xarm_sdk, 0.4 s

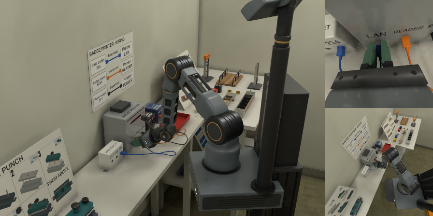R 403 -348 55, 78 -41 -48, -46 -89 0, 14. Base. Camera 390 1293 978, -6 -91 -41, -100 7 0
arm.set_servo_cartesian([403.1, -347.6, 55.2, -179.8, -61.5, -27.8])
arm.set_gripper_position(125)
base.move(0.0, 0.0, 0.0)

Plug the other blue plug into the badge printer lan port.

arm.set_servo_cartesian([408.5, -349.9, 55.1, -179.8, -61.6, -27.7])
arm.set_gripper_position(0)
base.move(0.2, 0.0, 0.0)
